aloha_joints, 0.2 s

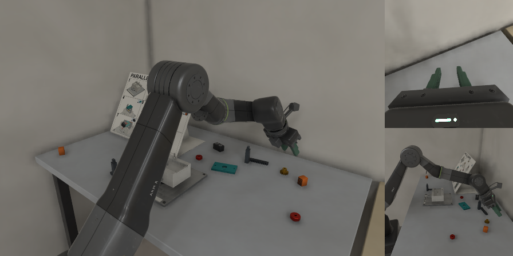R joints 14 46 59 -18 38 29, 764 -285 864, 53 -34 -78, -53 -85 0, 39. Torso joints 248. Base. Camera -154 -327 1284, 84 39 -37, 42 -91 0
[0.246, 0.810, 1.026, -0.319, 0.671, 0.499, 0.35, 0.248, 0.000, 0.000, 0.000]

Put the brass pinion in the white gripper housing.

[0.249, 0.801, 1.036, -0.309, 0.667, 0.482, 0.35, 0.249, 0.000, 0.000, 0.000]
